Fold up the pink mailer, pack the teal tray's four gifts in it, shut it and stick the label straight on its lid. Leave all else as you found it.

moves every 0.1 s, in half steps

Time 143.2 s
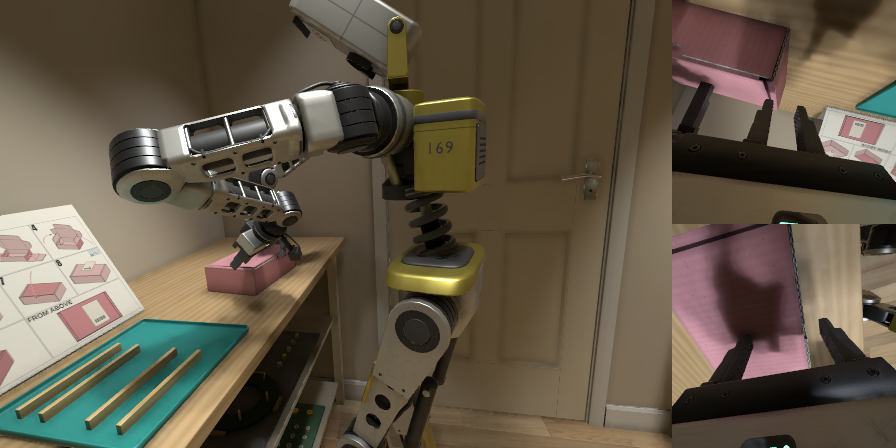C512 R449565477497600502595503468085e499479521 L438558444436566540454509412028e436496366

R503514499 L492488499482516485500
R503512499 L487494502478518484500e496448488
L484496503479520482500
R502496501 L482496502479520482500
R503470503499498497500e506476506 L483496500479520482500
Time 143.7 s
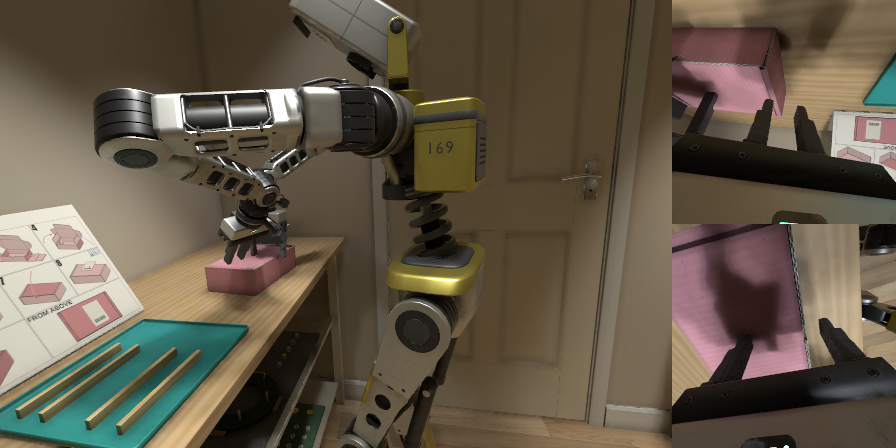C512 R449565477499600501595502468085e498480521 L434556444454582536440501420028e436484362

R504454527504500508500 L485494501478520484500
R509458560509502522500 L487492502478520484500
R513470587514502534500 L487494502479520482500
R514478600517500542500 L485494499479520482500
R515480604519500544500 L485494499479520482500
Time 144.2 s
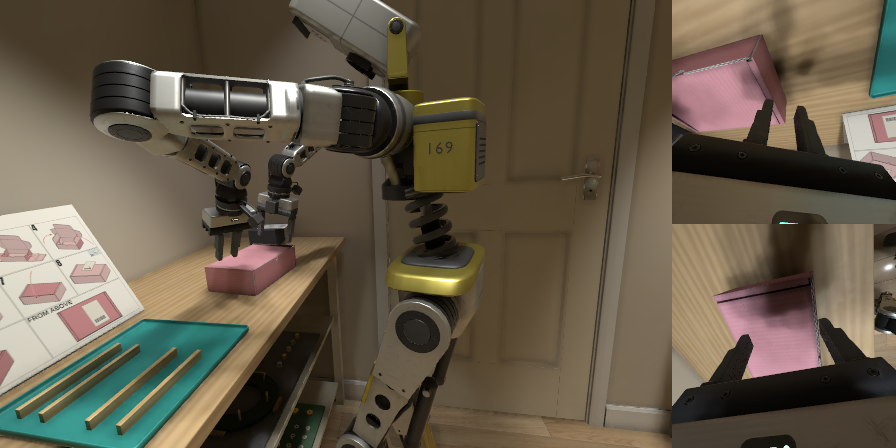C512 R452555495475596511591528469085e511468534 L430554445475594525426497433028e435476365

R517480605517502544500 L485494499476520483500
R514482606517502542500e587520566 L485494499476520483500
R509488604519502543500e599552570 L485492499479520482500
R506496606519502544500e601568558 L487492502481518483500
R504502605519502544500 L487494506482516485500
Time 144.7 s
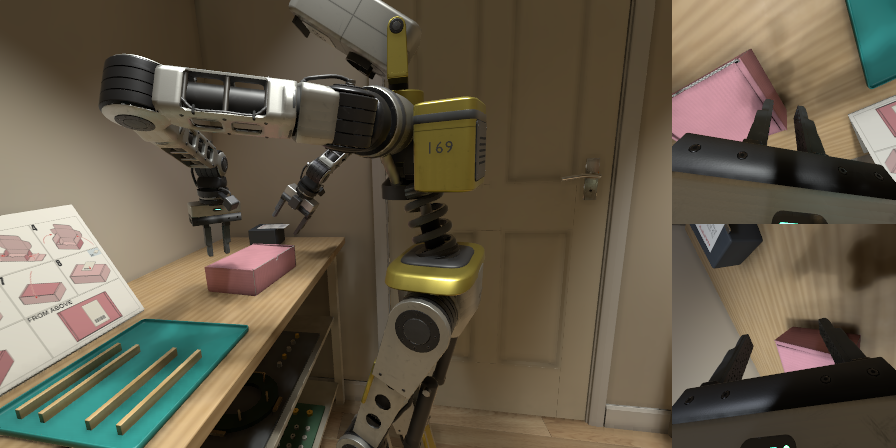C512 R455551524439575526570567475085e536476552 L426552445494600507414499448028e434472373

R502510604519500544500 L490496516487514489500
R498516605521500543500 L492496525491510495500
R498520605521502543500 L495498532494504498500
R498520605519502544500e544560500 L496500537
R499520603519502544500e529556495 L497500541e500498542
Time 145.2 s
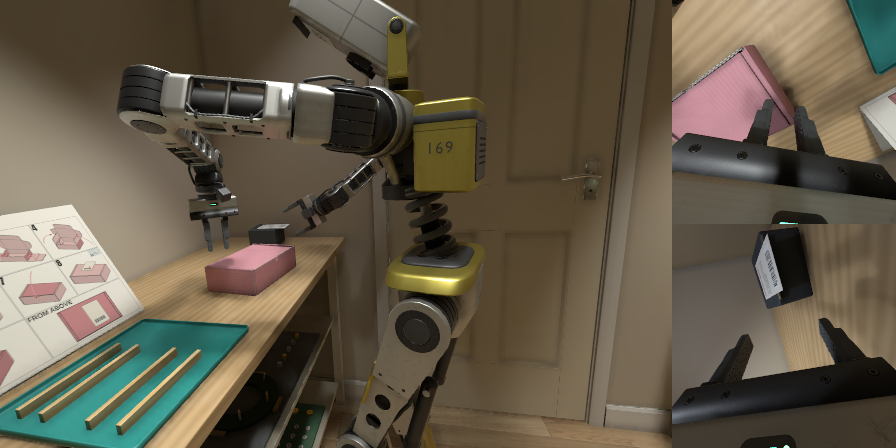C512 R455555550417542537540591487085e555493556 L424551451500600500411500455028e433473384

R499520601519502543500e511556491 L497500541e500498542
R501518577514500532500 L496500543e502504539
R499508534507498515500 L496502543e503504541
L498502531
hold
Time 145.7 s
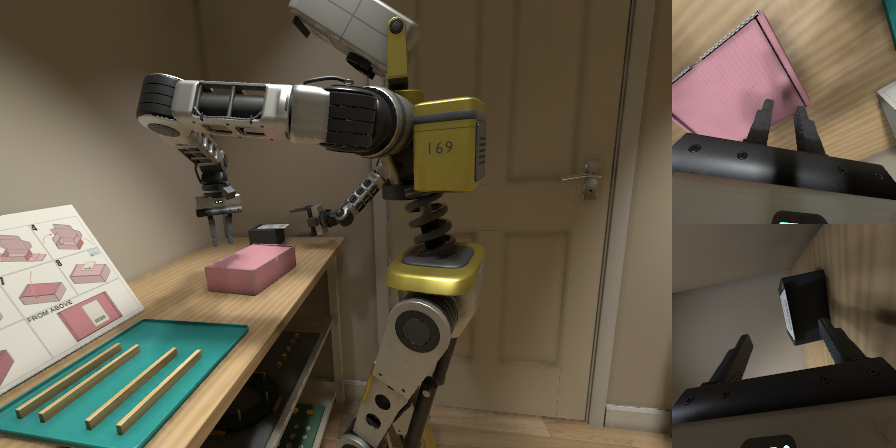C512 R456559569410514540514599498085e556501554 L423551463500600500411500455028e433473396

L499500502
hold
hold
R483510507499500502460
R468520514499500502460
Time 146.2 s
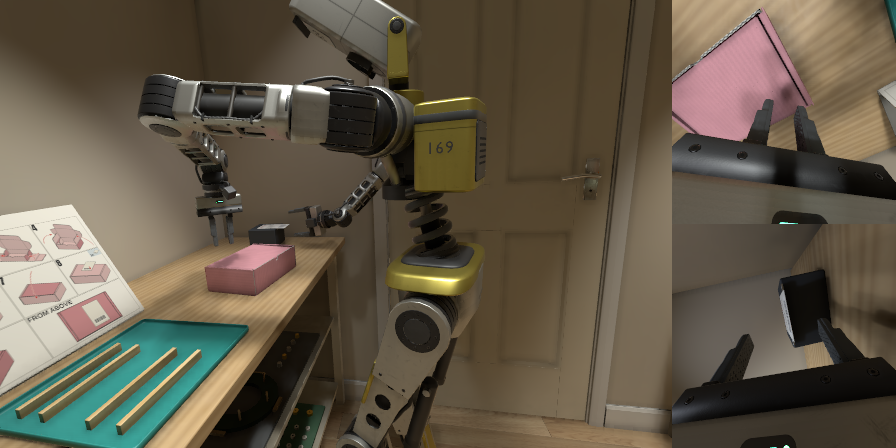C512 R453561570409513540514599498067e555502554 L423551463500600500411500455028e433473396

R465520516500500500460
R470512513500500500468
R475506511
R478504509
R485502506
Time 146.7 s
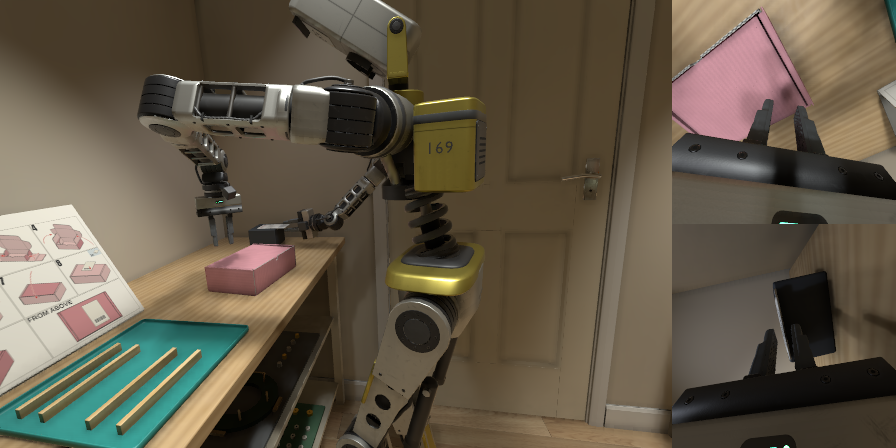C512 R445563574409513540513599498020e547506552 L423551463500600500411500455028e433473396

R495500502
hold
hold
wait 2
R500500500500500500496
hold
